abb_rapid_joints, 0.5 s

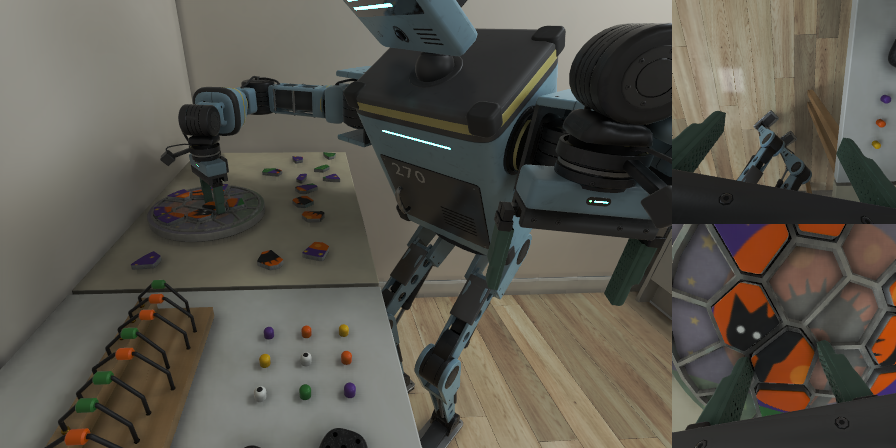R joints 120 74 -88 113 89 -90 41, 454 -390 39, -1 0 -100, -3 -100 0, 64. L joints 122 73 -60 121 -73 115 -90, 392 363 201, 0 0 -100, 61 -79 0, 110. Torso joints 324. Base. Camera 773 445 439, -58 -66 -48, -76 65 1
T_ROB_R: MoveAbsJ [119.8,73.6,-88.4,113.4,89.0,-89.8,41.4], vmax, fine, tool0;
T_ROB_R: g_MoveTo 64.0;
T_ROB_L: MoveAbsJ [122.0,72.7,-59.6,121.2,-73.4,115.3,-90.4], vmax, fine, tool0;
T_ROB_L: g_MoveTo 110.0;
Set_torso [323.9];
Set_base [0.0,0.0,0.0];

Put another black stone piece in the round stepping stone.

T_ROB_R: MoveAbsJ [121.8,71.5,-86.0,114.5,91.3,-93.5,41.7], vmax, fine, tool0;
